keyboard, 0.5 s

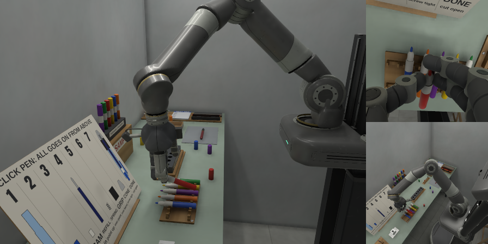R -59 414 744, 7 99 11, 1 -12 99, 7, tips 0 -13 174, 30 3 173, 0 17 178, -30 112 167. Base. Camera 522, 0 32 95, 100 1 0

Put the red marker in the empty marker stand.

> d21 r32 w78 k10 q12 j15 x7 thumb 0 -3 1 index 0 1 1 middle 0 1 1 ring 0 -10 6
